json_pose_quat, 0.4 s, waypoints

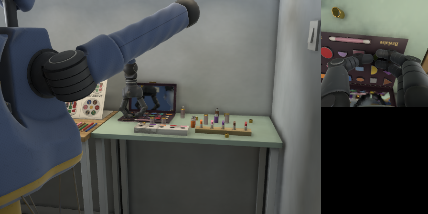R 713 -1 14, 2 -4 -100, -30 95 -5, 5, tips 0 -15 158, 15 13 160, -15 12 160. Base. Camera -599 -966 459, 83 51 -24, 52 -86 -1
{"arm": {"position": [0.713, -0.001, 0.014], "rotation": [0.007, -0.154, 0.988, -0.022], "gripper": 0.005, "thumb": [0.000, -0.015, 0.158], "index": [0.015, 0.013, 0.160], "middle": [-0.015, 0.012, 0.160]}, "base": [0.000, 0.000, 0.000]}

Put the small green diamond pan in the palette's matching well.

{"arm": {"gripper": 0.012, "thumb": [0.000, -0.019, 0.159], "index": [0.015, 0.017, 0.160], "middle": [-0.015, 0.016, 0.160]}}
